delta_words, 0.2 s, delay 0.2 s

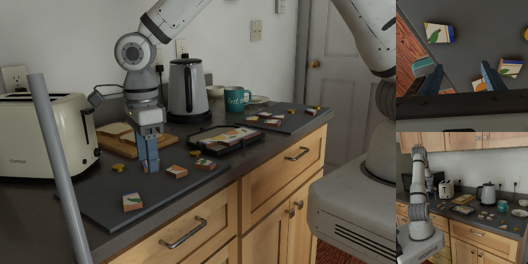R -118 273 643, 0 100 1, -44 -1 90, 63. Base. Camera 351, -1 32 95, 100 4 0

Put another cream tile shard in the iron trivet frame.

R left 29 down 22 near 55 cw 3 B500500500
